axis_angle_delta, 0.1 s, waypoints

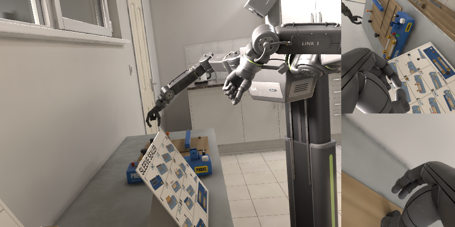R 364 -677 143, 1 0 -100, 80 -60 0, 36, tips 13 15 104, 20 64 106, 5 64 106, -8 34 55, -18 32 50. L 471 268 368, 57 -2 -82, 34 92 21, 0, tips 15 -31 91, 16 -48 92, 6 -37 62, -8 -34 56, -18 -33 50. Base. Camera 1009 1031 535, -40 -90 -18, -90 42 -13

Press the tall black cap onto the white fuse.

right position: 0.2 -5.6 0.0; rotation: -0.03 0.03 -1.00 11.5; gripper: 3.6; thumb: 0.0 0.0 0.0; index: 0.0 -0.1 0.0; middle: 0.0 -0.1 0.0; ring: 0.0 0.0 0.0; little: 0.0 0.0 -0.1
left position: 0.0 0.0 0.0; rotation: 0.02 -0.05 1.00 0.5; thumb: 0.0 0.0 0.0; index: 0.0 0.0 0.0; middle: 0.0 0.0 0.0; ring: 0.0 0.0 0.0; little: 0.0 0.0 0.0
base: 0.0 0.0 0.0
